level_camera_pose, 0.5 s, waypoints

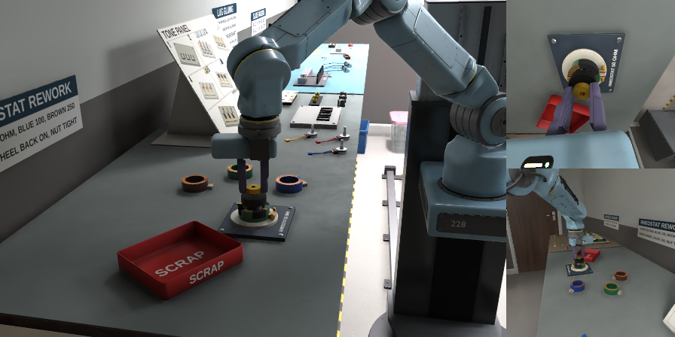R 5 335 807, 0 100 0, 100 0 -2, 24. Camera 405, -1 35 94, 100 2 0
R501584452500600500600500498024

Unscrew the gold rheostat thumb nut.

R500583454500600500553500585016
